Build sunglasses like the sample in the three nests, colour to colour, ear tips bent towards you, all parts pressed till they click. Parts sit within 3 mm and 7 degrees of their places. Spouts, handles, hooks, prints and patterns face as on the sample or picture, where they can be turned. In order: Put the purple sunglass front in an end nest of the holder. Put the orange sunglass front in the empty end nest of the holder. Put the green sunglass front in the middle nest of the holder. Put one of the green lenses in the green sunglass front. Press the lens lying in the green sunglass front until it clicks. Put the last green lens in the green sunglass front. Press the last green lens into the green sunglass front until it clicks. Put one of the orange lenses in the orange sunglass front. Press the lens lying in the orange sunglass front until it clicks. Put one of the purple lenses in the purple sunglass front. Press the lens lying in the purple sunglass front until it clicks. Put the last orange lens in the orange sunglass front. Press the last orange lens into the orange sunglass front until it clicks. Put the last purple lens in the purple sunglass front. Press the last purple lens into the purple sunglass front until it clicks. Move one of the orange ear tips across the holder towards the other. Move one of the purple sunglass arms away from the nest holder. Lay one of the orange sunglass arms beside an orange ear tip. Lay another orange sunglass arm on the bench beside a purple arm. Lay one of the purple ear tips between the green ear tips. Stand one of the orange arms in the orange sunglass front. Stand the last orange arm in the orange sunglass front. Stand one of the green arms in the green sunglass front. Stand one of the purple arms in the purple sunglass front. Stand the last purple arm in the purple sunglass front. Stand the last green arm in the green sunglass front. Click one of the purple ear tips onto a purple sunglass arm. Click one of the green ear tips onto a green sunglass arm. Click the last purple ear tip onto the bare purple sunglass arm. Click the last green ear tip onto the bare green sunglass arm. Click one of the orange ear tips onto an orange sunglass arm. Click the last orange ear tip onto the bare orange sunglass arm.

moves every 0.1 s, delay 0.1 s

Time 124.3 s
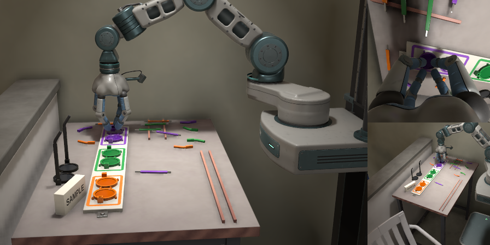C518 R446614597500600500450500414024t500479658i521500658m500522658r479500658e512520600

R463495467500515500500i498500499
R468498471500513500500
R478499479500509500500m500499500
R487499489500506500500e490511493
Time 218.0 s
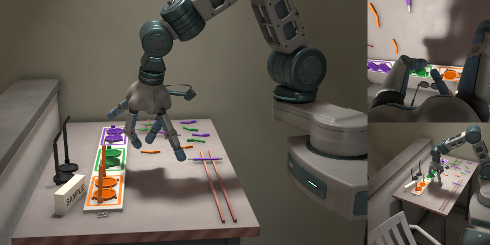C518 R478604535486598514440503420018t500482657i624500638m500519657r376500638e546503540

R494506566497481497500
R494506565497481496500e497511533
R493506564498480495500
R494506565498480496500
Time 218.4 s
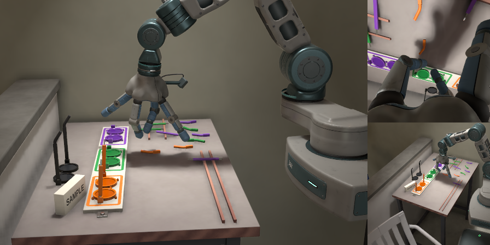C518 R475607562489599506464502407018t500482657i624500638m500519657r376500638e545507554

R493506564498481496500
R493506565499481496500
R493506564499481495500
R494506559500482496500
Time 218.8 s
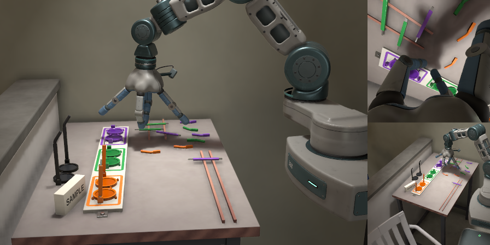C518 R473609589495600501491500400018t500482657i624500638m500519657r376500638e538514567

R494506552500484496500
R496504539500488497500
R497503525501493498500
R498501512501496500500
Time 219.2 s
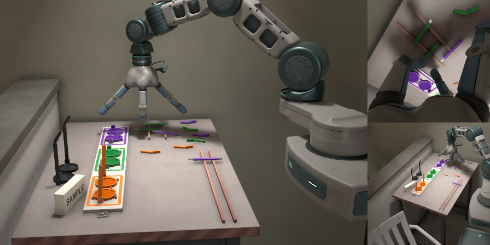C518 R471611606500600499510499400018t500482657i624500638m500519657r376500638e532522576

R499500506
R500500502500499500500
R500500501
hold
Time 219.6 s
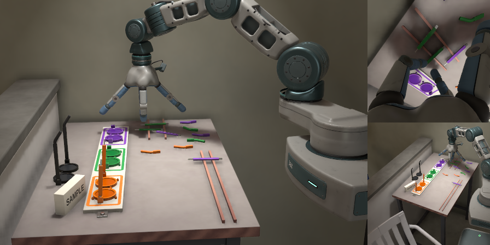C518 R471611608500600500512500401018t500482657i624500638m500519657r376500638e532523576

hold
hold
R500509499501499500500e500506501
R500518499500498500500
R501521499500498500500
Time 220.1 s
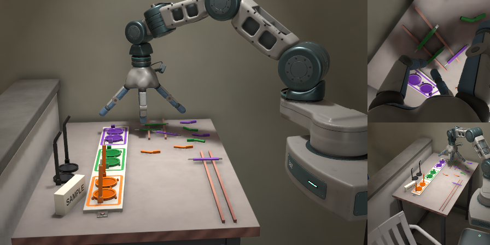C518 R471615607500600500513500401018t500482657i624500638m500519657r376500638e531525577

R501518499500498500500
R501514499
R500511500
R500506501
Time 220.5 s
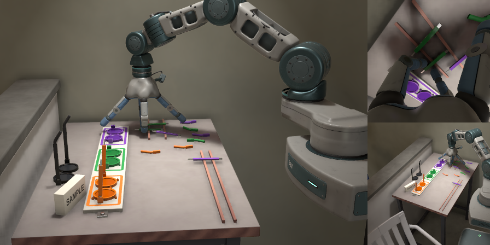C518 R471621607500600500515500401018t500482657i624500638m500519657r376500638e530527577

R500502500
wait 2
Rt500504500m500495500
hold
Rt500504500
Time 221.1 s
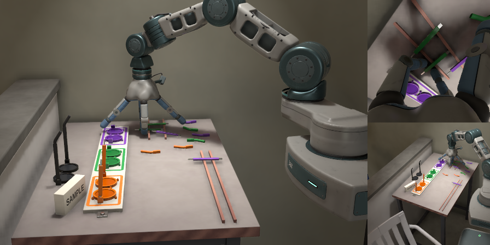C518 R471622607500600500515500401015t500483657i624500638m500517657r376500638e530527578

Rt500504500m500495500
Rt500504500m500495500
Rt500504500m500495500
Rt500501499m500498498
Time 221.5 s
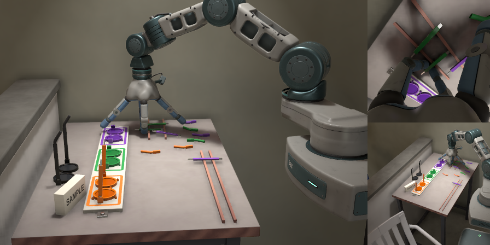C518 R471622607500600500515500401006t500487658i624500638m500513658r376500638e530527578

Ri498500501m500497498r502500502
Ri497500502r503500503
Rt500502499i496500503m500496498
Ri496500504r503500502
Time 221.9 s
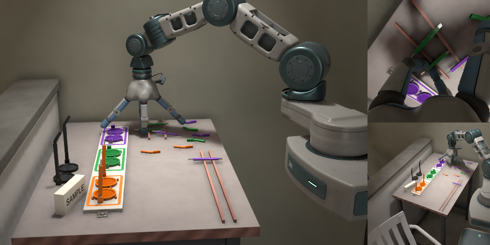C518 R471622607500600500515500401006t500487657i621500640m500513657r378500640e530527578

hold
Ri496500503m500497499r502500501
Ri498500501r504500503
R500495500
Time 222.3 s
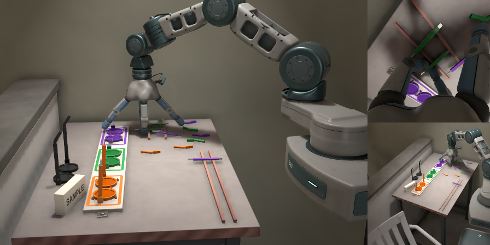C518 R471622607500600500515500401006t500487657i617500644m500512657r381500642e530527578

R500486499i499500501r502500502
R504478493500500501500
R509475482500500502500
R517476467500501503500
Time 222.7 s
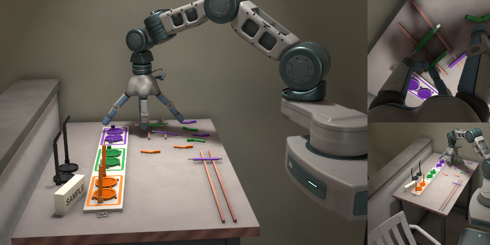C518 R472615605499600500515500401006t500487657i616500645m500512658r383500644e534522575

R523481453499502503500
R528487444499502504500
R530493441499502504500
R531499441499502504500e536480477
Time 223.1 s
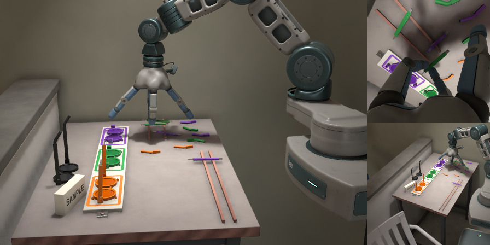C518 R482608586493600500512501401006t500487657i616500645m500512658r383500644e549508565

R530503441499502504500
R528509446498501503500
R523517454498501503500
R517523468499501502500
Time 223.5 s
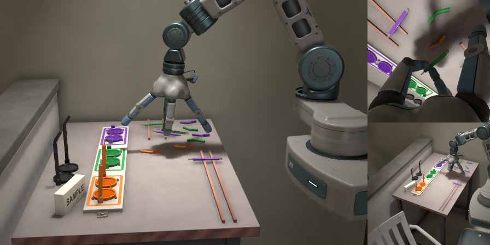C518 R494611562487599499510500400006t500487657i616500645m500512658r383500644e560503557

R510522482
R505519492
R503516498
R505511500
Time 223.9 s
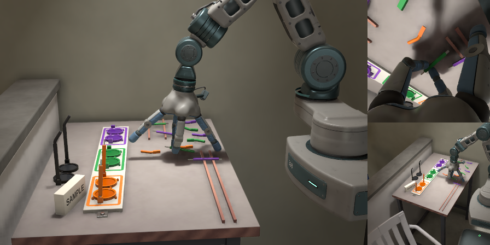C518 R497620555486599499509500400006t500487657i616500645m500512658r383500644e557504555

R506505501
R506499501500500499500
R504493500500500497500
R503488500500500495500
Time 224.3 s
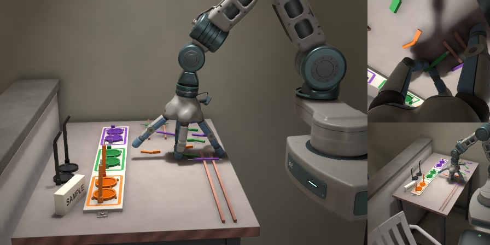C518 R500621555487599499509500400006t500487657i616500645m500512658r383500644e558504555

R504487500501500494500
R505487501501500494500
R505488500500500494500
R506489501500500494500
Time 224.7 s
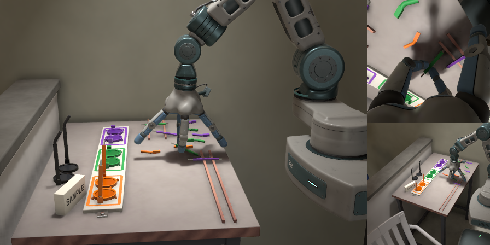C518 R502616556495600500509500400006t500487657i616500645m500512658r383500644e559503555

R507490501501500494500
R508491500501500494500
R509492500501500494500
R510493501500500494500
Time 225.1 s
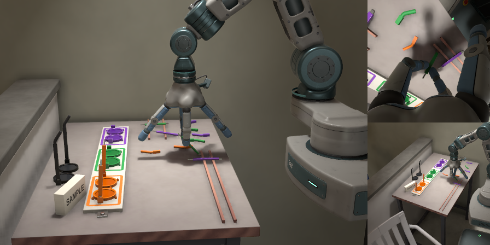C518 R505611556504600500509500400006t500487657i616500645m500512658r383500644e559502554

R511494501500500494500
R511495501501500494500
R512497501501500494500
R509495501500500495500
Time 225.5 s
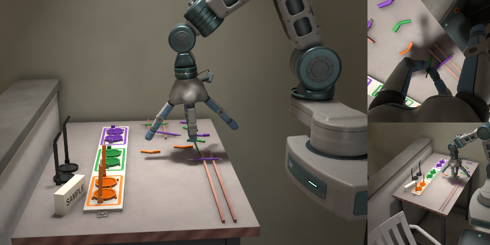C518 R510609556512599501509500400006t500487657i616500645m500512658r383500644e560501554

R503492501
R498488500
R496485499
R496487499
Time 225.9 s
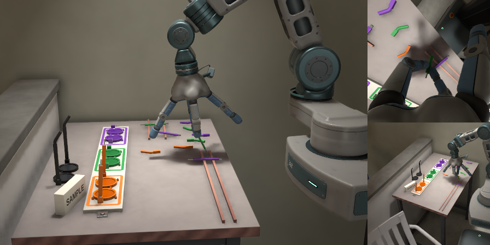C518 R511605556515599501509500400006t500487657i616500645m500512658r383500644e561500554

R498493500
R500498500
hold
hold
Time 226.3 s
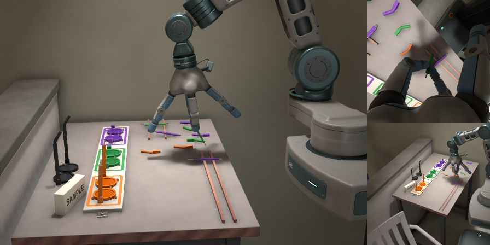C518 R510602556515599501509500400006t500487657i616500645m500512658r383500644e562500554

R494500501500504501500t500502500m500496498r501500501
R488499502500509503500
R479498502500516505500
R472497503501522507500
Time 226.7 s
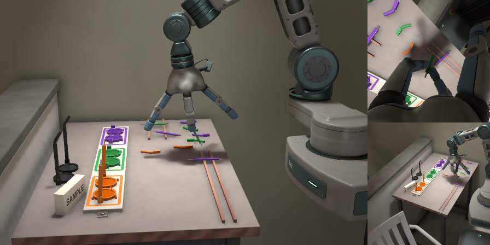C518 R505602557511599499496500400006t500487658i616500645m500512658r384500645e560501555

R466497504501526508500e491505503
R464497504502528509500
R464496503503529510500
R462496502504529509500
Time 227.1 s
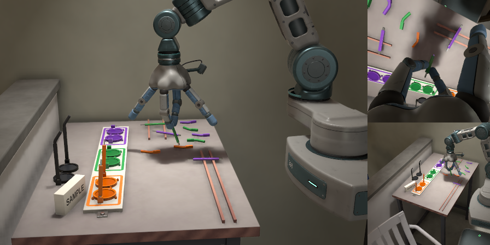C518 R491601558499600500458500409006t500487658i616500645m500512658r384500645e555502555

R462497503505529508500
R462497503506529508500
R462496502507529508500
R462497502507529507500
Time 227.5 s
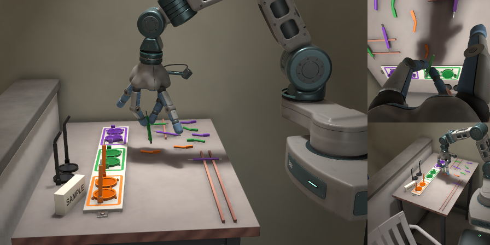C518 R474599560490599510424499435006t500487658i616500645m500512658r384500645e546504551

R462497502508529506500
R462497502509529505500
R463497501509527504500
R467498501508524503500
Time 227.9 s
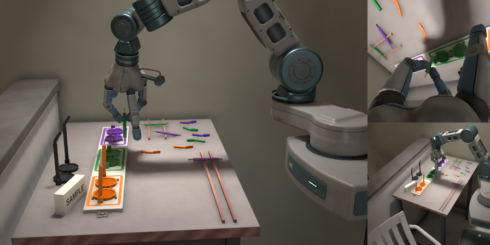C518 R459598561491596525404499471006t500487658i616500645m500512658r384500645e531510543

R476498501506518502500
R485499500505512501500e477516487
R492499500503506500500e486511492
R496500500502503500500
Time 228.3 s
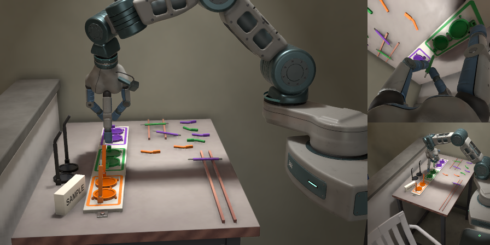C518 R451597562495594533401499490006t500487658i616500645m500512658r384500645e520516537

R498500501
hold
hold
hold
hold
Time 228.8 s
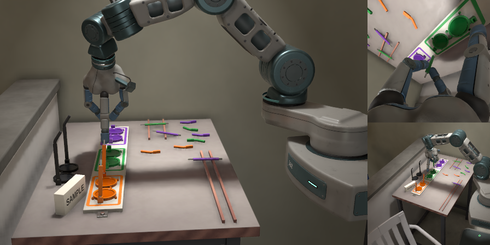C518 R451597562496594534400499491006t500487658i616500645m500512658r384500645e519516537

R500504500501500498500
R500508500503500496500
R499510499503500496500
R500509499502500498500
R501508500
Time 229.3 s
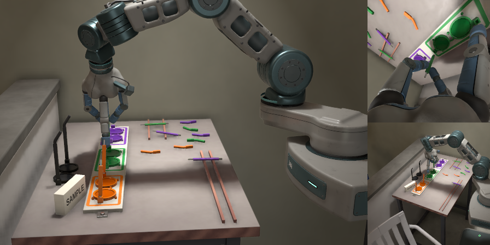C518 R451601562500593537400503491006t500487658i616500645m500512658r384500645e515519534

R500508500
R500507500
R500507500
Rt500503498m500497499r499500499
